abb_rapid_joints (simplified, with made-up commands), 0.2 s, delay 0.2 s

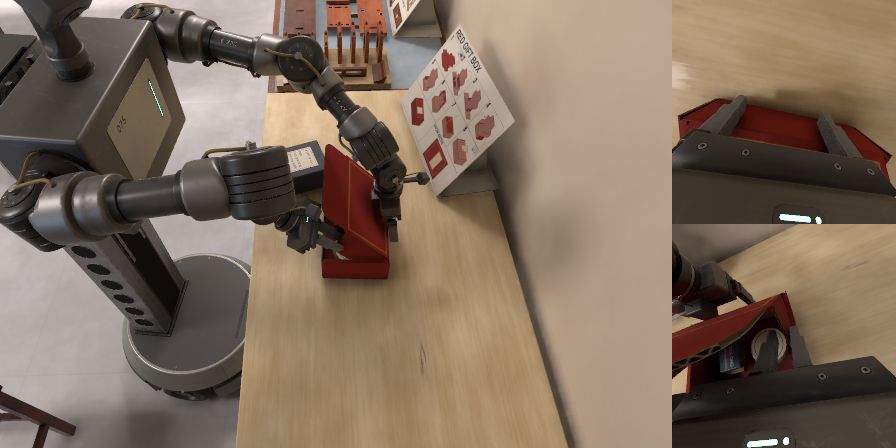R joints 107 0 -129 124 -74 -49 40, 540 -92 147, 75 5 -66, 1 -100 -7, 18. L joints 92 -8 -125 47 -60 15 -23, 671 47 58, 17 1 -99, 9 -100 0, 100. Torso joints 715. Base. Camera 599 -663 1028, -6 57 -82, 99 10 0
T_ROB_R: MoveAbsJ [106.8,-0.3,-128.5,123.8,-73.9,-48.7,39.7], v10, fine, tool0;
T_ROB_R: g_MoveTo 17.7;
T_ROB_L: MoveAbsJ [91.7,-8.2,-124.6,47.2,-59.7,15.4,-23.1], v10, fine, tool0;
T_ROB_L: g_MoveTo 100.2;
Set_torso [714.8];
Set_base [0.0,0.0,0.0];

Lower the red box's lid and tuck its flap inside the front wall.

T_ROB_R: MoveAbsJ [115.0,-3.4,-129.1,132.8,-73.3,-43.3,43.2], v200, fine, tool0;
T_ROB_R: g_MoveTo 18.3;
T_ROB_L: MoveAbsJ [91.0,-8.3,-124.7,47.2,-59.3,14.8,-22.9], v40, fine, tool0;
Set_base [0.2,0.0,0.0];
